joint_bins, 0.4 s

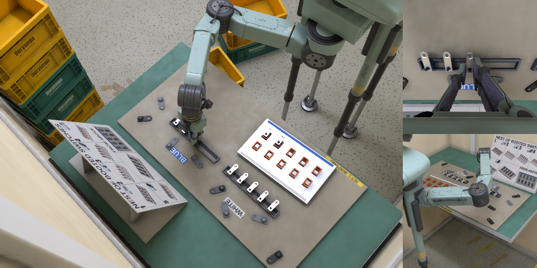R joints 72 97 -80 104 -83 94 -143, 704 -158 46, 7 -1 -100, 5 100 0, 14. Torso joints 619. Base. Camera 1084 375 1376, -27 -35 -90, -68 73 -8

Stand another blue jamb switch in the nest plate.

127 139 142 129 144 139 134 17 128 128 128 128
